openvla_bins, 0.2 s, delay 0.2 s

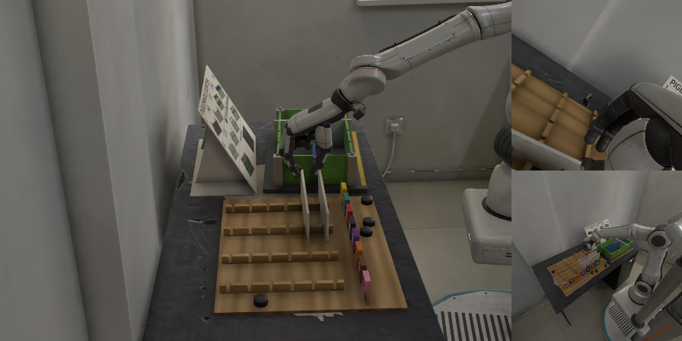R 127 -3 1801, -3 89 46, -99 -9 10, 19, tips 21 46 176, 34 86 178, 9 87 178, -14 57 94, -31 55 85. Base. Camera 941, -3 -90 -43

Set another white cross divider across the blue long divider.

128 136 125 127 124 126 37 128 128 128 128 128 128 128 128 128 128 128 128 128 128 128 128 128 128
